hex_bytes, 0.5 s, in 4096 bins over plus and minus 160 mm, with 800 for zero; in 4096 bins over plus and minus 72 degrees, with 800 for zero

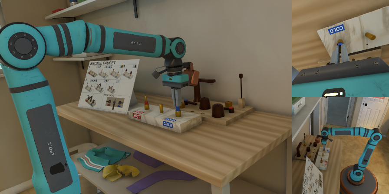R 98 284 1013, 0 100 0, -59 0 81, 7. Base. Camera 382, -3 23 97, 99 11 0

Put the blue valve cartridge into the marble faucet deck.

7F77FF7DE800800800FFF800800800
